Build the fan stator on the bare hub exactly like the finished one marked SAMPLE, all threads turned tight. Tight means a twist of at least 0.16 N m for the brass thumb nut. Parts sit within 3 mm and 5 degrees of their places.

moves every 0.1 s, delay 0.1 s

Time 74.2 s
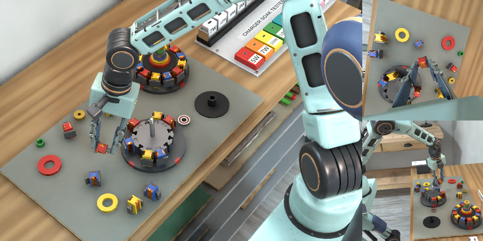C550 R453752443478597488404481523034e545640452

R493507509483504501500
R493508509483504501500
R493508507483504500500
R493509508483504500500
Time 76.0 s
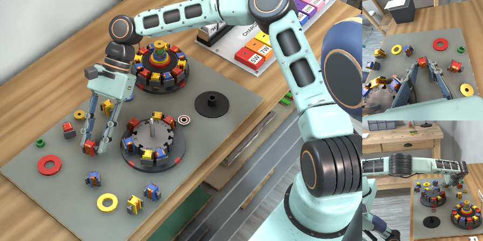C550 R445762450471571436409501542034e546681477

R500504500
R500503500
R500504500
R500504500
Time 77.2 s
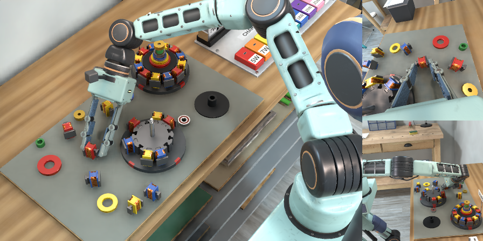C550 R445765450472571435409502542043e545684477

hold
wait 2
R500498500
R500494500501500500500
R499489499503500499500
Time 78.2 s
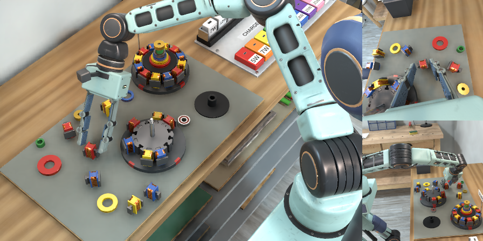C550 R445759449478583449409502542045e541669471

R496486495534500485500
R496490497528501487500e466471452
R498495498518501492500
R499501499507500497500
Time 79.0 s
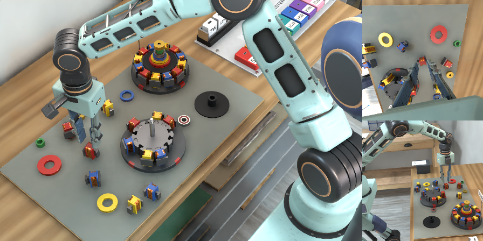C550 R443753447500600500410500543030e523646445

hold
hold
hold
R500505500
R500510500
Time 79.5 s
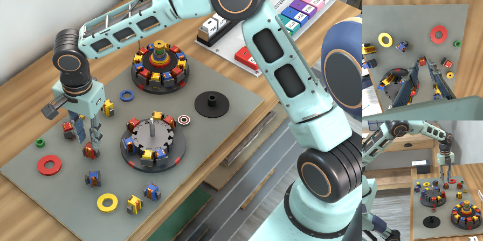C550 R443753447500600500410500543030e523646445

R500511500500500499500
R499510500
R499507500
hold
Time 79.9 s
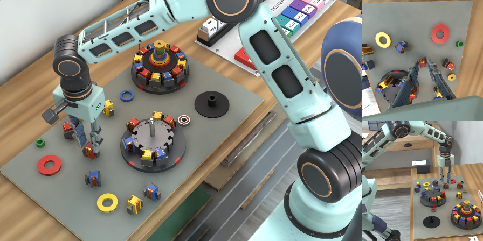C550 R443757447501600500410501543030e521648446

hold
R500500500500500500470
hold
hold
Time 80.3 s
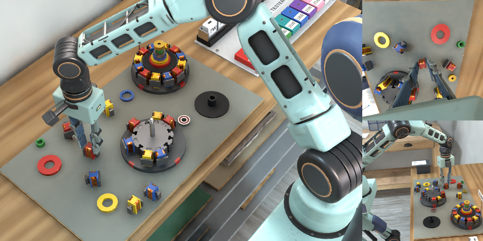C550 R443758447501600500410501543027e521649446

hold
hold
hold
hold
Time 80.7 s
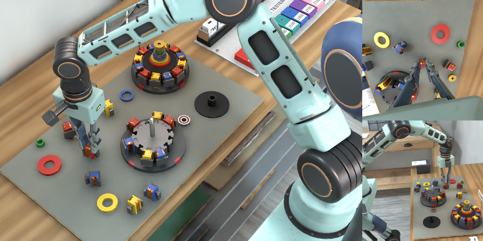C550 R443758447501600500410501543019e521649446

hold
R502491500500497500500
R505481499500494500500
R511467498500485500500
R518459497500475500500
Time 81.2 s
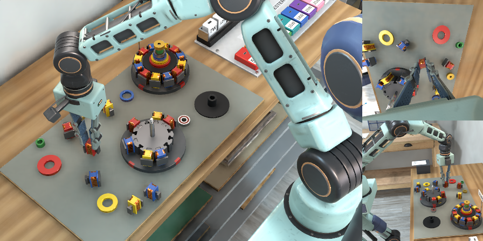C550 R444753447501600500407501537019e523647445

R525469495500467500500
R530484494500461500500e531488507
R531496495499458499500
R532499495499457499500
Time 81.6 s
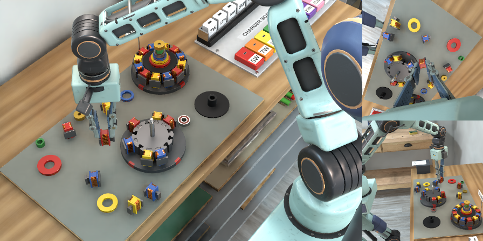C550 R455741445500600501401500485020e535639445

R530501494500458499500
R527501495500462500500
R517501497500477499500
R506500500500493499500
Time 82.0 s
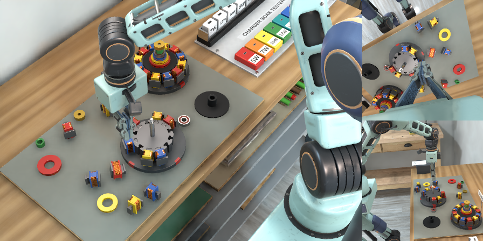C550 R468742442500600500425500433000e547637449

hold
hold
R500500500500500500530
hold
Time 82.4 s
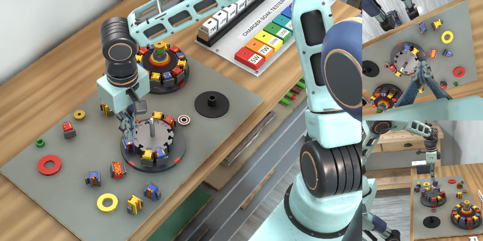C550 R468741442500600500427501432000e548637449

hold
hold
hold
hold
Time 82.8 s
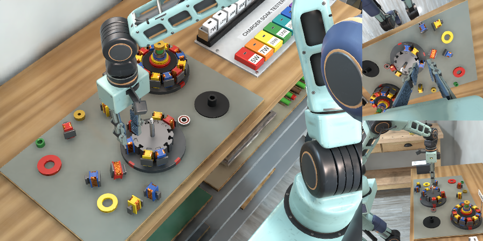C550 R468741442500600501427501432030e548637449

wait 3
R500499500
R500498499
R500498497
R499500494502502503500
R498503491505505507512
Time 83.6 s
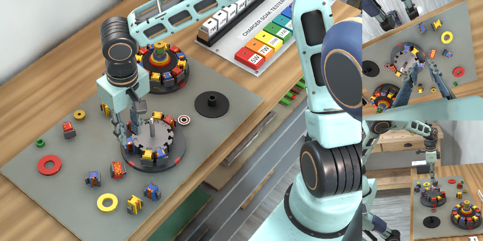C550 R468741442500600501427501432030e548636449

R497506489510510513500
R496510487515514517500
R497511486516514517500
R498510487514513515500
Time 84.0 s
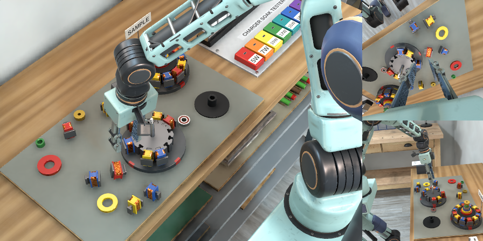C550 R467744438484597516418496442042e550627436

R498510489513512514500
R498511489514512513500
R498512488515512512500e465509492
R497512489516513512500
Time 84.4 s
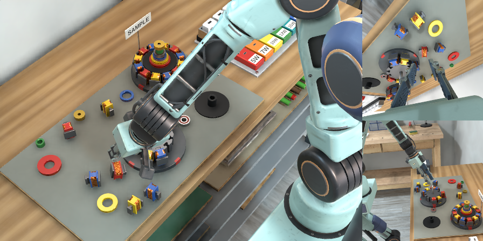C550 R466748433470586540411490456042e543621417

R496514489519515513500
R496515487520515512500
R497516486517512509500
R499515489511508506500
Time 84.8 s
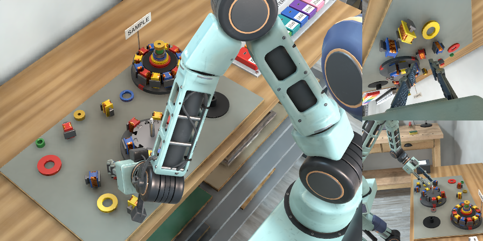C550 R465754428467566568406483471042e517633416

R500512494505504503500
R500509497
R500505499
hold
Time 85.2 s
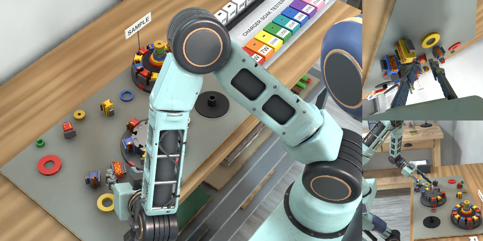C550 R465759424469556577405480476042e504644411

R500501500
hold
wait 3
R499500502501500500500
R497501505
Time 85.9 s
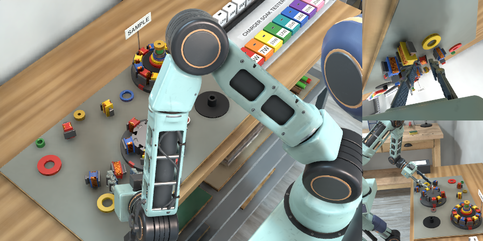C550 R465760424469557576405481476042e503644411

R496504508
R496507510
R497507510
R497507509
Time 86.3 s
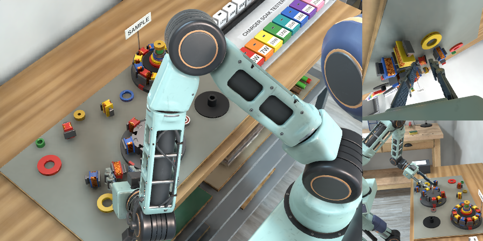C550 R463762427469556577405481476042e502646413

R497505507
R497504505
R498502503
hold
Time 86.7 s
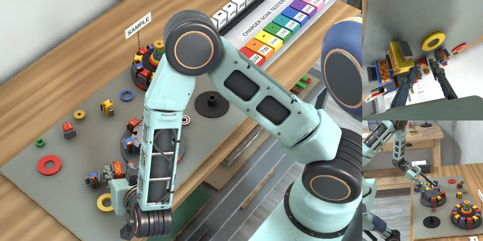C550 R462764430469556577405481476042e501648414

R500501501
R500501501500500500460
R500501501500500500460
R500500500500500500461
